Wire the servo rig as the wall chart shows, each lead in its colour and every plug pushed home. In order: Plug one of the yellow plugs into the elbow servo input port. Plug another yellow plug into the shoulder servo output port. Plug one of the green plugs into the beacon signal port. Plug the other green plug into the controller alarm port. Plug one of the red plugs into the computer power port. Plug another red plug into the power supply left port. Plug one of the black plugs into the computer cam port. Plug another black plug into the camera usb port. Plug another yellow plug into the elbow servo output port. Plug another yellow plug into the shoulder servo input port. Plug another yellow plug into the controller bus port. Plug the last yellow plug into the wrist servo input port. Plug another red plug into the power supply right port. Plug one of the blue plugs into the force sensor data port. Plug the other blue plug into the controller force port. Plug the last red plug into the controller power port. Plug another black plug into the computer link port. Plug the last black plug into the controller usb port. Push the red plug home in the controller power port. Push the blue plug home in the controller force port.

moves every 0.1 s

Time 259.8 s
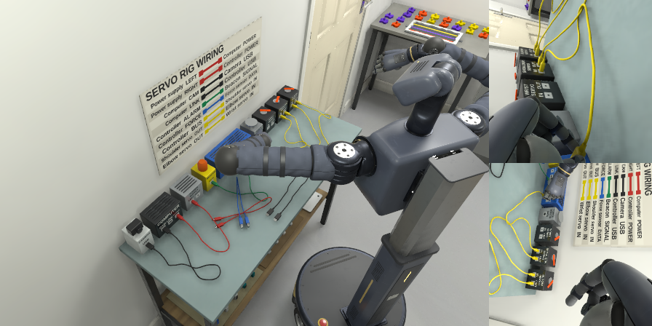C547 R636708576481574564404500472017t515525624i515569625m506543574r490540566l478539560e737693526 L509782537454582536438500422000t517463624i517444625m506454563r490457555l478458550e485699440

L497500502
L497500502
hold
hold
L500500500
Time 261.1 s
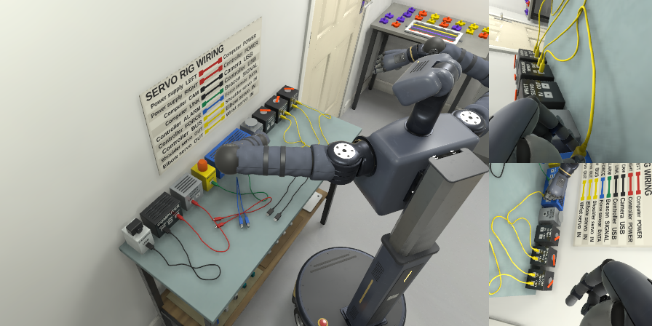C547 R636708576481574564404500472017t515525624i515569625m506543574r490540566l478539560e737693526 L507782538457582538434500425000t517463624i517444625m506454563r490457555l478458550e485698440

L494500503500506500500t501484494i502516494e500497501
L494500503500505500500t501481492i502519492
L494500503500504500500t501478491i503522490
L494500504t501476490i504525488
L493500504t501474488i506528486
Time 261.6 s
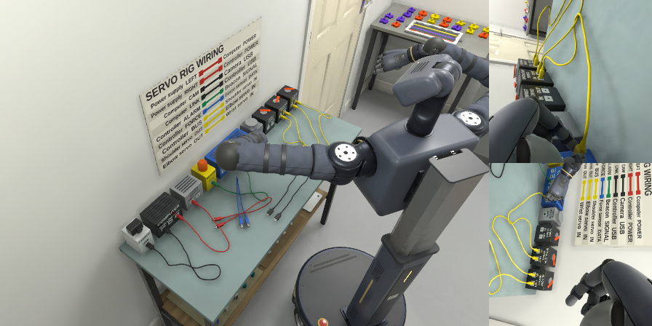C547 R636708576481574564404500472017t515525624i515569625m506543574r490540566l478539560e737693526 L505782539461582542428500431000t518462624i516444625m506454563r490457555l478458550e485696442

L493500504t500473487i506529485
L494501504
L494501504
L493500504
hold
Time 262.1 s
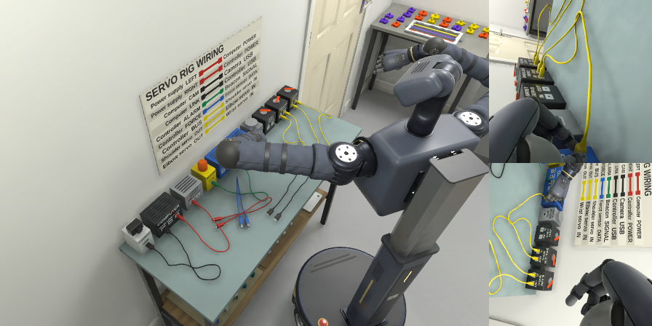C547 R636708575481574564404500472017t515525624i515569625m506543574r490540566l478539560e737693526 L504782539461582541427500431000t520462623i516443626m506454563r490457555l478458550e485695443

L494501504
L497501503500495501500
L500501501500491501500t497473487i506530484
L502501500500492501500
L503500499501493500500
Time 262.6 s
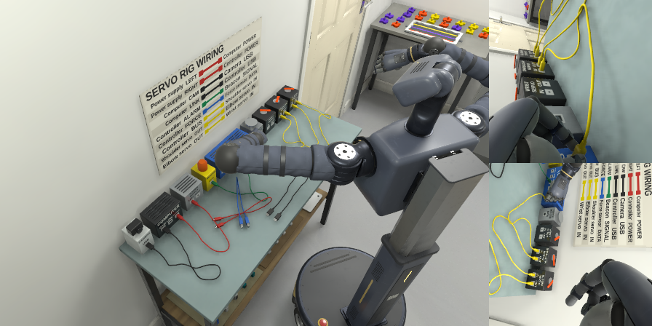C547 R636708576481574564404500472017t515525624i515569625m506543574r490540566l478539560e737693526 L505782539457582537434500425000t518463624i516443625m506454563r490457555l478458550e485699441

L503500499
L502500499500499500500t499478491i504523489
Lt499481493i503520492
Lt500479492i504522491
L502499500500500500500t500482494i503518493
